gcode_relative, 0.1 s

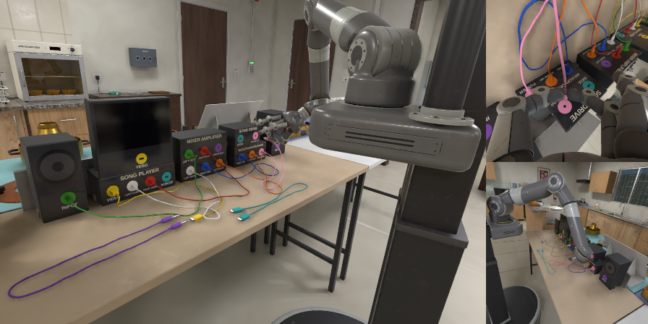R 501 -397 138, 65 42 -63, 21 70 68, 4, tips 0 -18 159, 30 92 177, 0 9 161, -30 92 178. Base. Camera -7 718 437, 47 -82 -32, -86 -51 4

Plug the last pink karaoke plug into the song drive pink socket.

G91 G1 X2.0 Y-0.1 Z0.6 A0.0 B0.0 C0.0 S0.0
M100 (ring) 0.0 1.3 -0.8
